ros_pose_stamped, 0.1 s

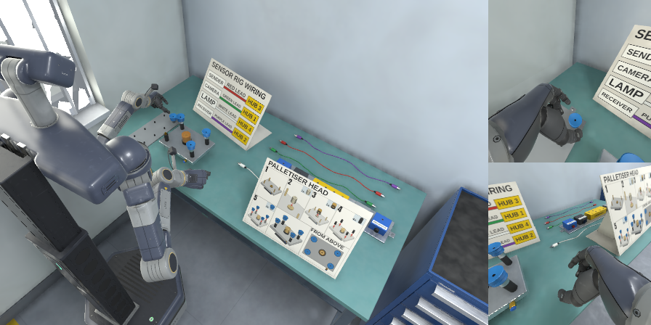R 379 -220 114, 56 33 -76, 48 -88 -3, 32, tips 15 14 124, 16 79 125, 6 43 74, -10 40 66, -21 39 60. L 651 151 126, 42 -44 -79, -72 -69 0, 38, tips 16 -10 124, 15 -83 125, 6 -44 74, -10 -40 65, -22 -39 60. Base. Camera -296 -754 1176, 59 29 -76, 48 -88 4
right_pose: {position: {x: 0.3794, y: -0.2200, z: 0.1138}, orientation: {x: -0.911, y: -0.227, z: -0.329, w: 0.097}}
right_gripper: {position: 0.0319}
right_thumb: {thumb_x: 0.0148, thumb_y: 0.0144, thumb_z: 0.1244}
right_index: {index_x: 0.0155, index_y: 0.0792, index_z: 0.1253}
right_middle: {middle_x: 0.0062, middle_y: 0.0434, middle_z: 0.0744}
right_ring: {ring_x: -0.0097, ring_y: 0.0399, ring_z: 0.0662}
right_little: {little_x: -0.0211, little_y: 0.0389, little_z: 0.0597}
left_pose: {position: {x: 0.6513, y: 0.1514, z: 0.1255}, orientation: {x: 0.871, y: -0.370, z: 0.296, w: 0.127}}
left_gripper: {position: 0.0378}
left_thumb: {thumb_x: 0.0155, thumb_y: -0.0103, thumb_z: 0.1243}
left_index: {index_x: 0.0152, index_y: -0.0826, index_z: 0.1255}
left_middle: {middle_x: 0.0063, middle_y: -0.0436, middle_z: 0.0742}
left_ring: {ring_x: -0.0100, ring_y: -0.0396, ring_z: 0.0652}
left_little: {little_x: -0.0217, little_y: -0.0389, little_z: 0.0597}
base: {forward: 0.0000, left: 0.0000, turn_left: 0.000}

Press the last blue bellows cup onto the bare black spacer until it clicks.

right_pose: {position: {x: 0.3794, y: -0.2202, z: 0.1137}, orientation: {x: -0.911, y: -0.227, z: -0.329, w: 0.098}}
right_gripper: {position: 0.0318}
right_thumb: {thumb_x: 0.0154, thumb_y: 0.0137, thumb_z: 0.1244}
right_index: {index_x: 0.0155, index_y: 0.0793, index_z: 0.1253}
right_middle: {middle_x: 0.0062, middle_y: 0.0433, middle_z: 0.0744}
right_ring: {ring_x: -0.0098, ring_y: 0.0399, ring_z: 0.0656}
right_little: {little_x: -0.0209, little_y: 0.0388, little_z: 0.0597}
left_pose: {position: {x: 0.6618, y: 0.1607, z: 0.0968}, orientation: {x: 0.878, y: -0.355, z: 0.298, w: 0.122}}
left_gripper: {position: 0.0375}
left_thumb: {thumb_x: 0.0155, thumb_y: -0.0104, thumb_z: 0.1243}
left_index: {index_x: 0.0156, index_y: -0.0826, index_z: 0.1255}
left_middle: {middle_x: 0.0063, middle_y: -0.0438, middle_z: 0.0734}
left_ring: {ring_x: -0.0100, ring_y: -0.0404, ring_z: 0.0660}
left_little: {little_x: -0.0215, little_y: -0.0389, little_z: 0.0597}
base: {forward: 0.0001, left: -0.0001, turn_left: 0.000}
